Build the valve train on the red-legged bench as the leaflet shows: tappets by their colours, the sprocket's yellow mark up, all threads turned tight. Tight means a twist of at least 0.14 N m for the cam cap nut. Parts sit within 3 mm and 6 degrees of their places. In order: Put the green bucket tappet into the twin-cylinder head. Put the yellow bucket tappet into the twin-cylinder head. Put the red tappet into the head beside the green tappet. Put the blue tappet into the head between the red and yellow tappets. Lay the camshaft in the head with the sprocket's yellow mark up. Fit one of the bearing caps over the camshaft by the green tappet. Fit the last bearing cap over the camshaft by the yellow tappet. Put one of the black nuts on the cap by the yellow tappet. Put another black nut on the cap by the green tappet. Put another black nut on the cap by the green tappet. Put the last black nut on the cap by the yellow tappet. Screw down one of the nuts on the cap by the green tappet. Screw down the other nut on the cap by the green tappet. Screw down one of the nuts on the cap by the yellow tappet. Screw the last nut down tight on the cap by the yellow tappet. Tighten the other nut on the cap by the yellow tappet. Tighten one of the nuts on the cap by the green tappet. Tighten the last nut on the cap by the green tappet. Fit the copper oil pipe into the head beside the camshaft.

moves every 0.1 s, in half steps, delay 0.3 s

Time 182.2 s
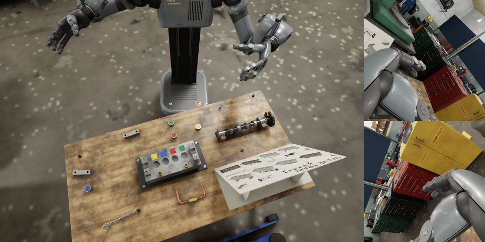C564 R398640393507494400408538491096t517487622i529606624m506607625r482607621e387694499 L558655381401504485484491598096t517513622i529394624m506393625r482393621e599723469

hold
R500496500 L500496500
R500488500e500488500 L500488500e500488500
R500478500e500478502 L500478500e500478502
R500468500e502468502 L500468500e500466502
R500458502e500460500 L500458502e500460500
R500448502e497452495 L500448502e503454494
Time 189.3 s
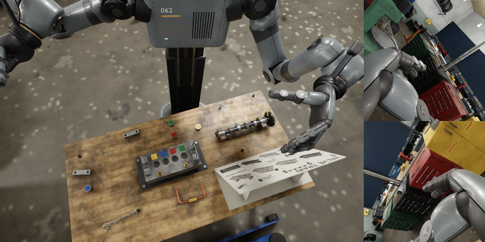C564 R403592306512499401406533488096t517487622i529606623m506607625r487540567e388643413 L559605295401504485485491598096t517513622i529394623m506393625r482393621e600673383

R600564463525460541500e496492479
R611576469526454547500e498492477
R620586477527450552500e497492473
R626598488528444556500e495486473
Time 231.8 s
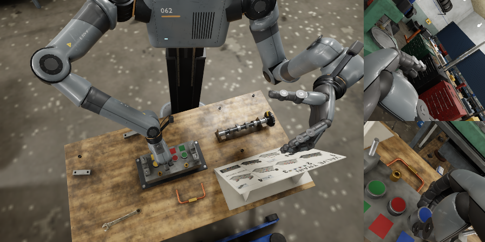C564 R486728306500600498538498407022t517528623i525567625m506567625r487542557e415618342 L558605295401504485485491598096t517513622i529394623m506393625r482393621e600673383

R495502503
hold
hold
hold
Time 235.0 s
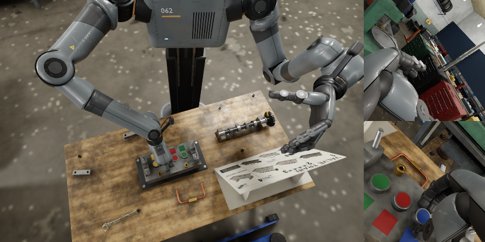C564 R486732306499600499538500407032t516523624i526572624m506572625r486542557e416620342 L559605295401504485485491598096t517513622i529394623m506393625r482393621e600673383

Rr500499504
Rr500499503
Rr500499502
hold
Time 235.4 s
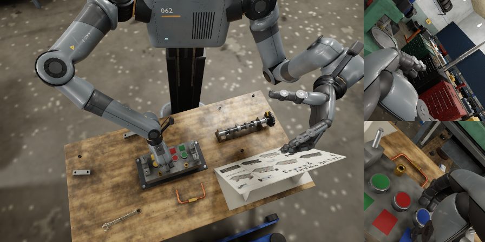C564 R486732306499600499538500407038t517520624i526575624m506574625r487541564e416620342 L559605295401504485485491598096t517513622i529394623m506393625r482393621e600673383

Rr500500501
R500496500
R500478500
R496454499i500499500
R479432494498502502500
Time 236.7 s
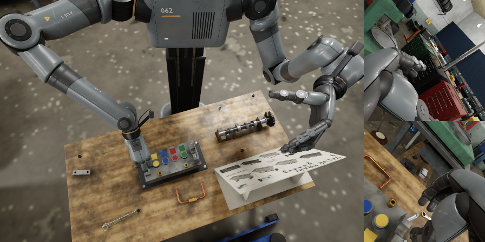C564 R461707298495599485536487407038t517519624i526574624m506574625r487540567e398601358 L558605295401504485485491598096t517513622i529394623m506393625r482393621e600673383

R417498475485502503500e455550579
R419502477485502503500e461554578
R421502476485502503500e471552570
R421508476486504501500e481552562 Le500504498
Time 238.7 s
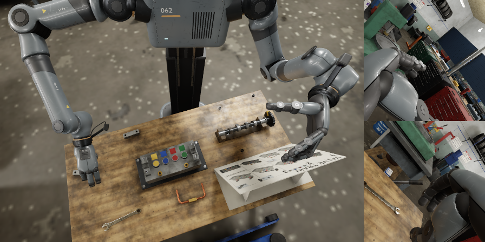C564 R419708285489591461534467412038t517520624i526574624m506574625r487540567e384621389 L561617291403507477477498597096t517513622i529394623m506393625r482393621e598677392

L534642504484470475500e471514603
L537652519485468469500e466508610
L538656535487468461500e461498613
L539662554488466455500e456488618
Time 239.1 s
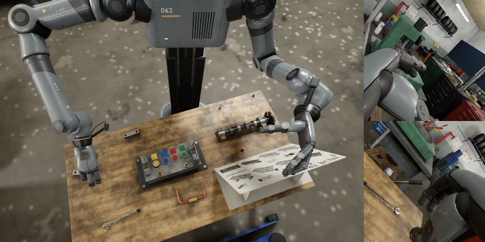C564 R419709285489592461534467412038t517520624i526574624m506574625r487540567e384621389 L568644289410517459461514591096t517513622i529394623m506393625r482393621e593681411

L538654572491466450500e452478617
L535650588496466444500e449468615
L532636601499468441500e446458606
L528622613503470440500e443450599
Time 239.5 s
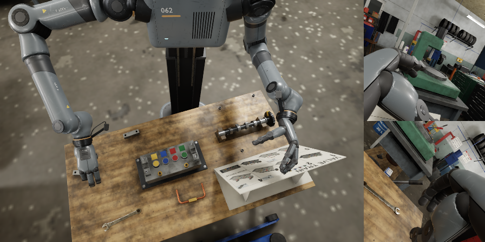C564 R419708285489592461534467412038t517520624i526574624m506574625r487540567e384621389 L577678300432537436448537577096t517513622i529394623m506393625r482393621e584679436

L524600614507474440500
L519586617509476441500
L514566612508480447500
L509552605509482451500e457442555
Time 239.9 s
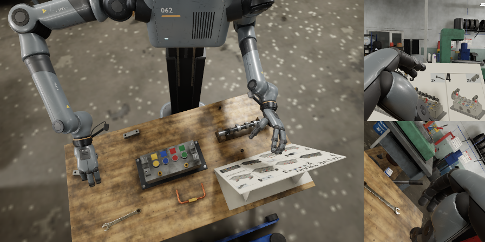C564 R419708285489591461534467412038t517520624i526574624m506574625r487540567e384621389 L585705323470560426454559566096t517513622i529394623m506393625r482393621e572668458

L507536595510486455500e464448544
L504524578511488463500e468456533
L503516564509492471500e473464524
L502510545506494477500e479474516
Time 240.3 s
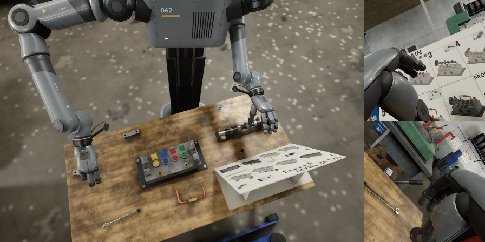C564 R419708285489591461534467412038t517520624i526574624m506574625r487540567e384621389 L588716346505570428469569565096t517513622i529394623m506393625r482393621e562656470

L501506527504496487500
L500502510501498494500
hold
hold
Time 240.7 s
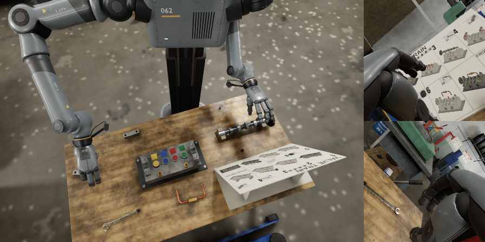C564 R419708285489591461534467412038t517520624i526574624m506574625r487540567e384621389 L589719356521571433478571567096t517513622i529394623m506393625r482393621e558650474

L501518506t500499500i500501500m500501500r500501500e518502499
L498536510t500494502i499506501m500507500r501507500e535508496
L498546512t500489501i499511501m500512500r501512500e542512495
L498544510t500486501i499514501m500512500r501512500e540512493
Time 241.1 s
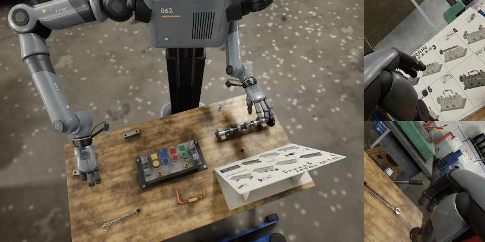C564 R419708285489591461534467412038t517520624i526574624m506574625r487540567e384621389 L589720357522570433478571567096t517512622i529394624m506393625r482393621e559650474

L499526506502502500500t500487500i499513500m500512500r501512500
Lt500489500i499512500m500512500r501512500
L500500502t500488500i499511500m500512500r501512500
Lt500494500i500505500m500511500r501511500
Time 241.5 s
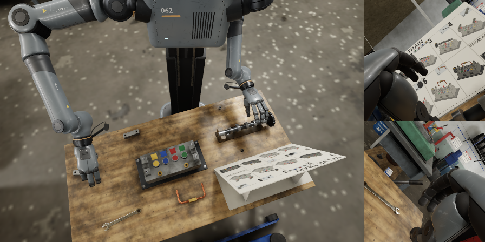C564 R419708285489591461534467412038t517520624i526574624m506574625r487540567e384621389 L589728359521571433479571567073t517498624i528410625m506407625r483407621e567652473

L500500500t500496500i500505500m500505500r500505500
Lt500497500i500503500m500504500r500503500
Lt500497500i500503500
Lt500501500i500501500m500501500
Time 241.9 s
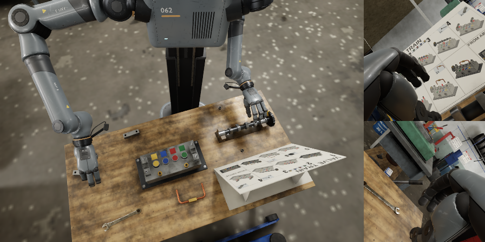C564 R419708285489591461534467412038t517520624i526574624m506574625r487540567e384621389 L589728359521571433479570568053t517489624i527419625m506419625r484420621e567652473

L500502500t500493499i500505499m500503499r500501500
L501522494t500499500i500501500m500501500e518516489
L504546489t500495500i500503500m500502500e533532475
L506556487500498500500t500501500i500498500m500499500e528536470
L506552491m500499500e515532472
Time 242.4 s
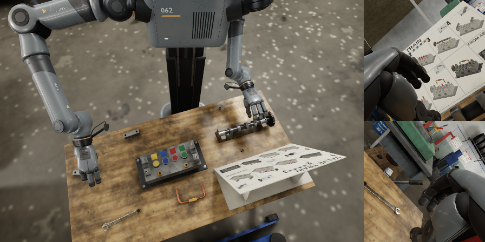C564 R419708285489591461534467412038t517520624i526574624m506574625r487540567e384621389 L589729359521571433479570568045t517485623i526424624m506423624r485421621e568653472

L501544496500500500500i500498500e511526475
L500538500
L500522500
L500508500
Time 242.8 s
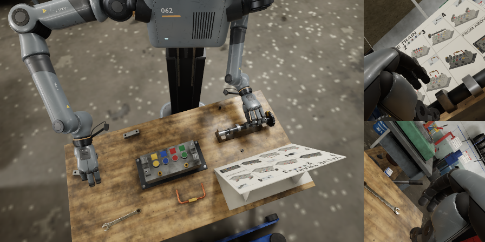C564 R419708285489591461534467412038t517520624i526574624m506574625r487540567e384621389 L590740357522571433478571567045t517484623i526423624m506422624r485422621e573660466

hold
Lt500498500i500502500m500502500r500502500
Lt500495500i500505500m500505500r500505500
hold
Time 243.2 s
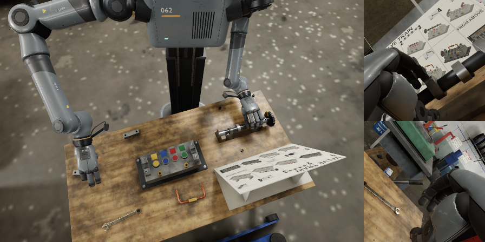C564 R419708285489591461534467412038t517520624i526574624m506574625r487540567e384621389 L590744357521571433478571567046t517485623i526422625m506422624r485422621e573662464

Lt500496500i500505500m500505500r500505500
Lt500496500i500505500m500505500r500505500
Lm500505500r500505500
Lt500497500i500505500m500505500r500505500
Lt500497500i500504500m500505500r500505500
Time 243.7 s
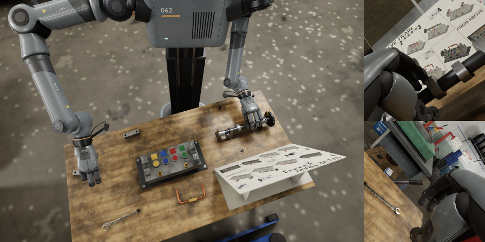C564 R419708285489591461534467412038t517520624i526574624m506574625r487540567e384621389 L590744357522571433478571567036t517480623i526427625m506427624r485427621e573662464

Lt500496500i500505500m500505500r500505500
Li500505500m500499500r500501500
Lt500496500i500505500
Lt500496500i500505500
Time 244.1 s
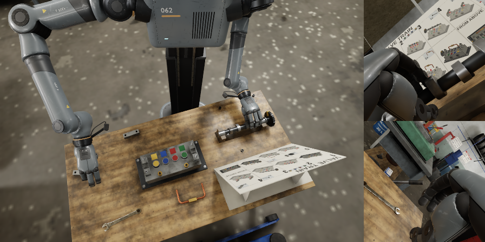C564 R419708285489591461534467412038t517520624i526574624m506574625r487540567e384621389 L590744357522571433478571567026t517476623i525433625m506433625r486433621e573662464

Lt500496500i500505500
Lt500501500i500501500
Lt501488497i499507498m500504499r500503499
Lt502474491i499515494m500508497r500505498
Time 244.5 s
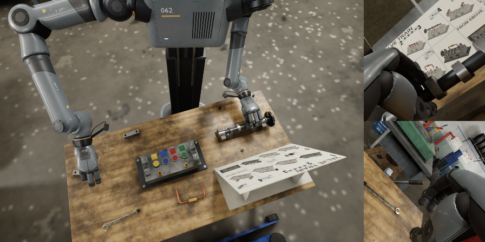C564 R419708285489591461534467412038t517520624i526574624m506574625r487540567e384621389 L590744357522571433478571567021t517472624i525438625m506432625r486433621e573662464

L500500500t504464484i498521491m500511496r501507498
L500490500
L500478502t505465484i498521491m500511497
L500458502
L500442502t505463483m500509497
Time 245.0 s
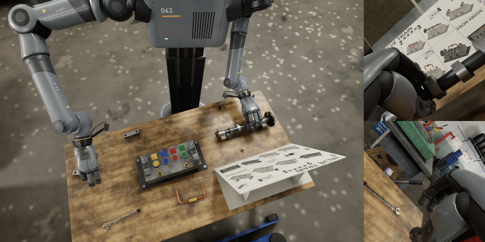C564 R419709285489592461534467412038t517520624i526574624m506574625r487540567e384621389 L590744357521571433478570568016t517470623i525440624m506434624r486434621e573662464

L500452500m500507497
L497470504
L498484502
hold
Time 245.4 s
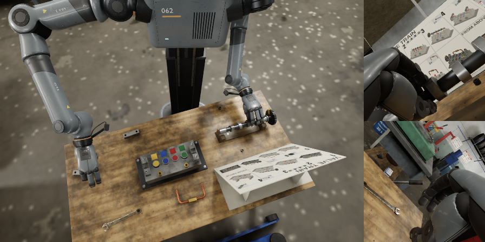C564 R419708285489591461534467412038t517520624i526574624m506574625r487540567e384621389 L590736357521571433478570568016t517472624i525442624m506437624r486436621e571658468

L498492502
L490472500500500500500
L479450494502500500500e481480517
L458430482509500504500e458472521
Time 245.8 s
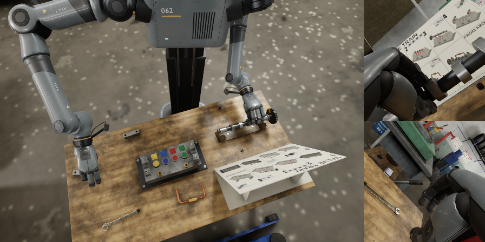C564 R419708285488592461534467412038t517520624i526574624m506574625r487540567e384621389 L590735357521571433478571567016t517472624i525442624m506437624r486436621e571657469

L438422472515500505500e423470519
L442432473513500504500e409478506
L461458481508500501500e437488499
L472472487508502501500e482494497
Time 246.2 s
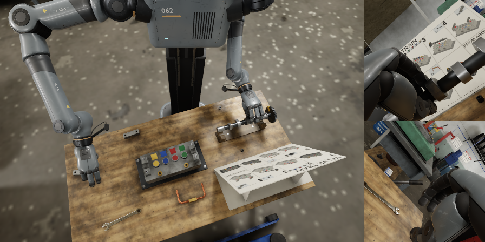C564 R419708285488591461534467412038t517520624i526574624m506574625r487540567e384621389 L582724353520576438476565572016t517472624i525442624m506437624r486436621e561652473

L476476487508502503500e514496503
L476472486506502503500e534500502
L472474487506502503500
L470476488508502501500
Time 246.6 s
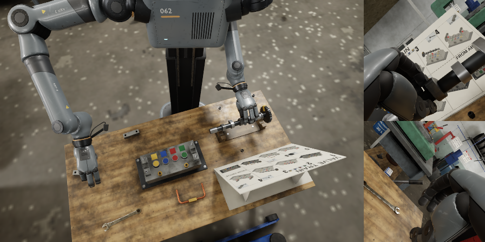C564 R419709285489592461534467412038t517520624i526574624m506574625r487540567e384621389 L575718349519580443475560576016t517472624i525442624m506437624r486436621e554650473

L455472480511502504500
L426462460521500508500e579546457
L400460445531502510500e532574437
L387464441535504510500e509594406
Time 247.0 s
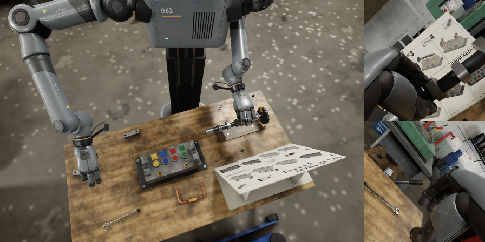C564 R419708285489592461534467412038t517520624i526574624m506574625r487540567e384621389 L568714346517584448475555580016t517472624i525442624m506437624r486436621e569653472

L383468438535504510500e515606373
L383472438535502510500t506461481i499518492m500506498r500503499e515602340
L387478439535502510500e501588317
L389484437535502510500e484564310
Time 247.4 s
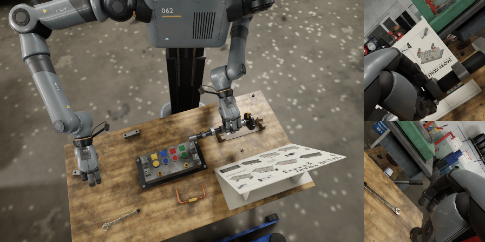C564 R419708285489592461534467412038t517520624i526574624m506574625r487540567e384621389 L546709334510595470472532591016t517472624i525442624m506437624r486436621e574672453

L390492435535500510500e446540330
L388496435533500510500i498521491m500508497e412516360
L390506443529502509500t504464483i498522490e425498375
L401522450523502508500e463486379
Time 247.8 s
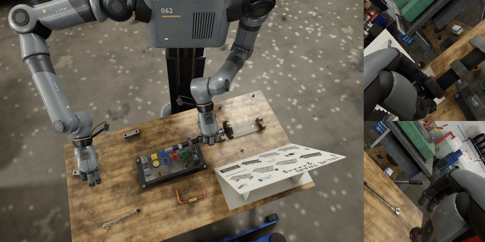C564 R419708285488592461534467412038t517520624i526574624m506574625r487540567e384621389 L522708321503600495472505596015t518470623i525439625m506435624r486435621e569686415

L432536461515500507500e486484408
L473546479e499492461
L499540494t503465484m500510496r500505499e505500495
hold
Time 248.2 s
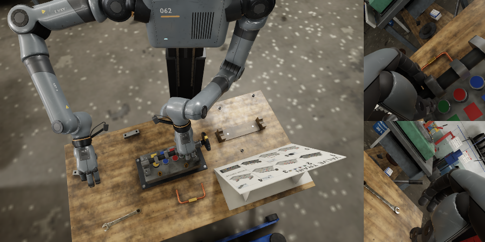C564 R418709285489592461534467412038t517520624i526574624m506574625r487540567e384621389 L502713312499599513473487596015t518469623i525439625m506435624r486435621e559685395

L502496502
hold
L500492500500500500500
L502494500
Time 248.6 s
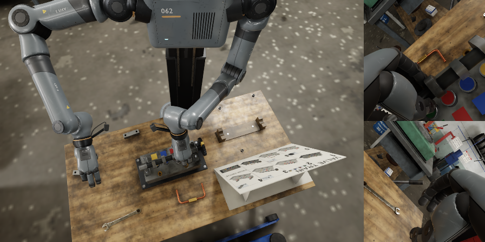C564 R419708285489592461534467412038t517520624i526574624m506574625r487540567e384621389 L501721311498599514473486595015t518469623i525439625m506435625r486435621e559684391

L505502505504502503500
L506510509506504503500
L506512511506506503500
L503508509504504503500
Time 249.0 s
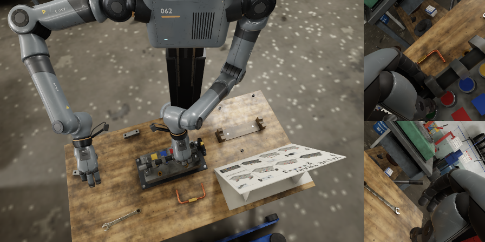C564 R419709285489592461534467412038t517520624i526574624m506574625r487540567e384621389 L501722311497599516474484595015t518469623i525439625m506435625r486435621e559684391

L503500505502502500500
hold
Lt504465484r500506498
hold
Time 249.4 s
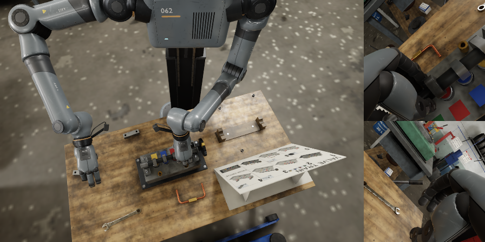C564 R419709285489592461534467412038t517520624i526574624m506574625r487540567e384621389 L501725313496598519477481595015t518469623i525439625m506435625r486435621e560685392

hold
hold
L500490502
L499490504
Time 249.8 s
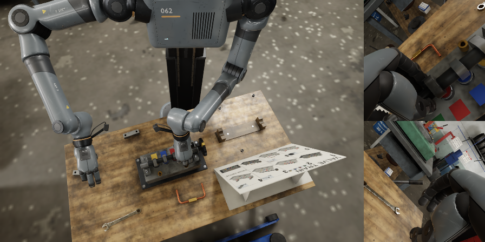C564 R419709285489592461534467412038t517520624i526574624m506574625r487540567e384621389 L502725313496598519477481595015t518469623i525439625m506435625r486435621e561685392

hold
hold
hold
L502496498502500502500
L502500498e493500507
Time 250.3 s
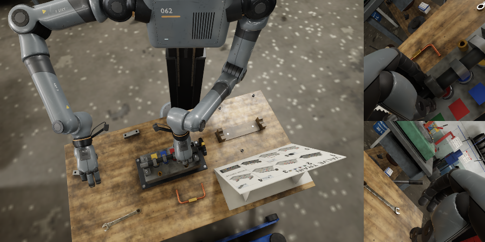C564 R419709285489592461534467412038t517520624i526574624m506574625r487540567e384621389 L501725313496598519477481595015t518469623i525439625m506435625r486435621e561685392

L502500500
L500498502
L500500500
L500504500
L500506500
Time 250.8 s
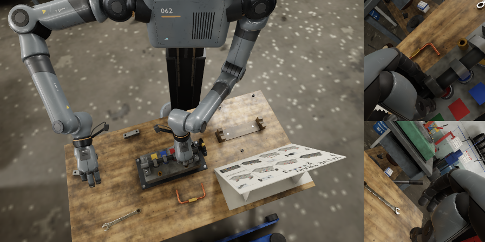C564 R419709285489592461534467412038t517520624i526574624m506574625r487540567e384621389 L502727313495598520477480595015t518469623i525439625m506435625r486435621e560685393

L500504502
L500500502
hold
hold
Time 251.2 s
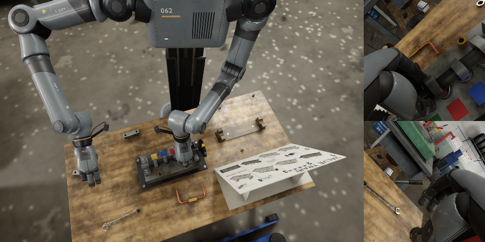C564 R419709285489592461534467412038t517520624i526574624m506574625r487540567e384621389 L502729313495598520477480595015t518469623i525439625m506436624r486435621e560685394

Lt504468485i498520491m500508496
L502494500t504474490i499516494m500506497r500504499
Lt503482494i499512496m500504499r500503499
L500502502t501488497i499508498m500502499r500502499
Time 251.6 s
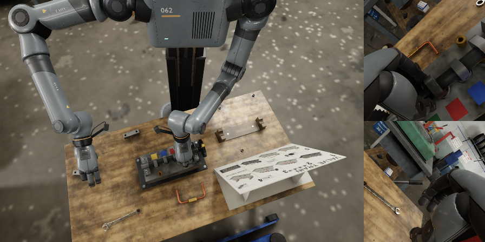C564 R419709285489592461534467412038t517520624i526574624m506574625r487540567e384621389 L502729313495598519477480595015t518469623i525439625m506436624r486435621e560685394

Lt500496499i500503499m500501500r500501500
Lt499500500i500500499m500500499r500499500
Lt500501500i500499500m500499500r500499500
Lt500501500i500499500m500499500r500498500
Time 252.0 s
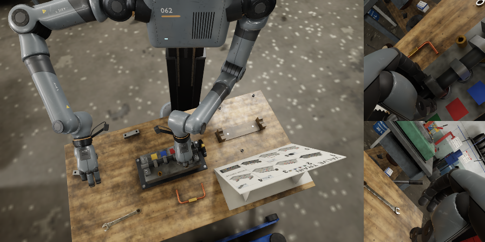C564 R419708285489591461534467412038t517520624i526574624m506574625r487540567e384621389 L502729313495598519477480595016t518470623i525439625m506435624r486435621e560685394

Lt500502499i500498500m500498500r500497500
Lt500506500i501493500m500494500r500495500
L502500500t499510500i501486499m500487500r499490500
Lt499511500i501486499r499490500
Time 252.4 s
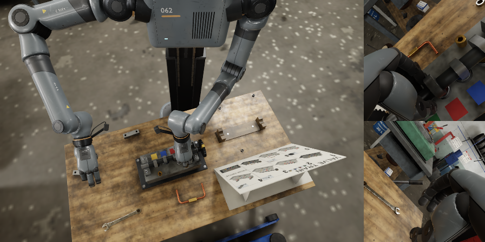C564 R419709285489592461534467412038t517520624i526574624m506574625r487540567e384621389 L502730313495598519477480595020t518472624i525437625m506433624r486433621e560685394

Lt499507500i501492500r500495500
Li500498500m500494500
hold
Li500501500m500494501
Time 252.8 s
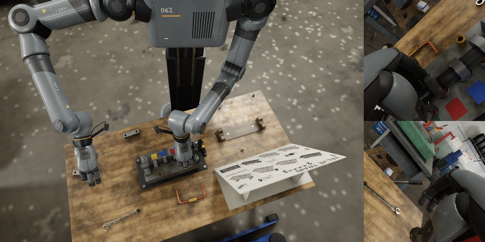C564 R419708285489591461534467412038t517520624i526574624m506574625r487540567e384621389 L502729313495598519477480595041t517481623i526423624m506424624r485423621e560685394

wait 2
Ri500501501m500499499 Lm500494501
Rt500493501i501509502m500491495 Lm500493501
Rt500481501i502519502m500478480
Rt500473499i502524500m500472461 Lm500493502
Rt500474497i502522497m500480461 Lm500493502
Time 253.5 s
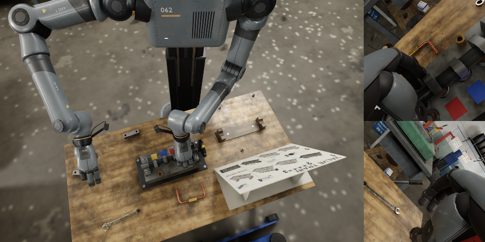C564 R419708285489591461534467412038t517519624i526575625m506573624r487540567e384621389 L501729313495598519477480595044t517483623i526423625m506423624r485423621e560685394

Lm500493502
Rm500499488 Lm500493501
Rm500500494
Lm500492501
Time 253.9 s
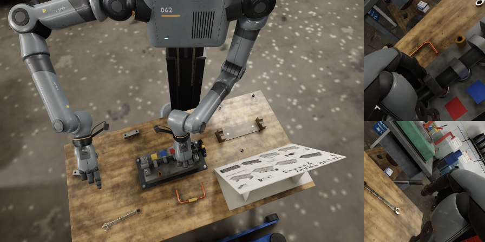C564 R419708285489591461534467412064t517492623i529601625m506544584r487540567e384621389 L501729313495598519477480595044t517483623i526423625m506422625r485423621e560685394

Rm500500498
hold
hold
Lt500501500i500499500m500491501r500499500
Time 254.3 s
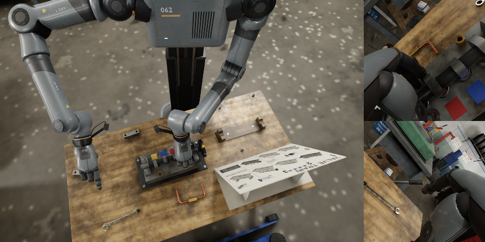C564 R419708285489591461534467412069t517487622i529601625m506544575r487540567e384621389 L501729313495598519477480595044t517483623i526423625m506422625r485423621e560685394

L504502489
L505498483m500490501
L507490485
L506478491
L505456493m500489500
L502440500m500499499
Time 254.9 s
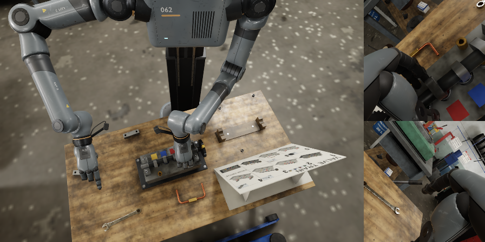C564 R419708285489591461534467412069t517487622i529601625m506544575r487540567e384621389 L502728312495598520477480595045t517484623i526422624m506422625r485422621e559684393

L500422502m500508499
L498410502m500509500
L498402502m500507500
L500406500
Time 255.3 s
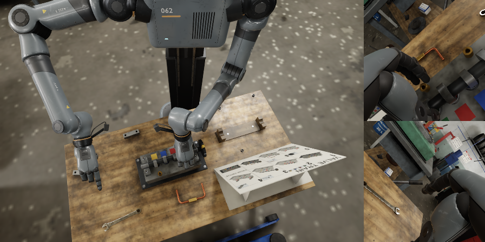C564 R419708285489592461534467412069t517487622i529601625m506544575r487540567e384621389 L503718311495598519477480595050t517484623i526422624m506413625r485422621e559684391

L500442500
L500480500
hold
hold
